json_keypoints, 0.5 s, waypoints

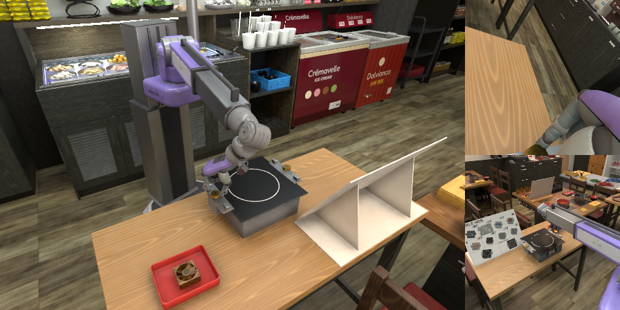R 646 -333 115, 1 0 -100, -85 -53 -1, 5, tips 15 30 121, 16 66 123, 7 32 70, -8 29 64, -17 31 56. Base. Camera 1140 -760 668, -59 60 -54, 71 70 0
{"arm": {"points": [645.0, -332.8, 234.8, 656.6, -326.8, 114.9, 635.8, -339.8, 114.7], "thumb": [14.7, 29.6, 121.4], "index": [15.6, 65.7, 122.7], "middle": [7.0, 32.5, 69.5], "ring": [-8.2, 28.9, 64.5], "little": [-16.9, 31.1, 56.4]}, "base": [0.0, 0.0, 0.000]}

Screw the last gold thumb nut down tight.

{"arm": {"points": [647.2, -333.1, 235.8, 656.6, -330.6, 115.8, 637.3, -336.2, 115.8], "thumb": [18.5, 40.6, 117.4], "index": [17.4, 52.3, 119.7], "middle": [6.9, 32.0, 70.2], "ring": [-8.7, 29.2, 63.2], "little": [-15.9, 30.7, 57.5]}, "base": [0.2, 0.0, 0.000]}
